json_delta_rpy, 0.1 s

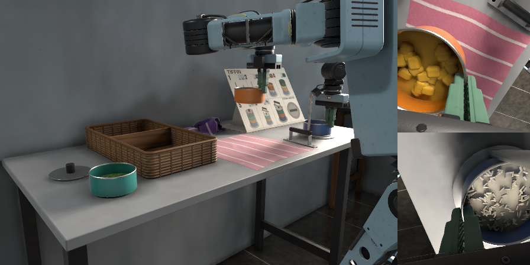R 401 -53 55, 1 -2 -100, 92 40 0, 3. L 379 256 201, 0 1 -100, -83 -56 0, 3. Base. Camera -646 781 304, 94 -27 -22, -27 -96 0

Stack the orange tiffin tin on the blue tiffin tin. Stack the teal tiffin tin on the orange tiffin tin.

{"right": {"position": {"x": 0.4, "y": 0.9, "z": -0.6}, "rotation": {"roll": 0.1, "pitch": 0.5, "yaw": 0.0}, "grip": 0.26}, "left": {"grip": 0.00}}
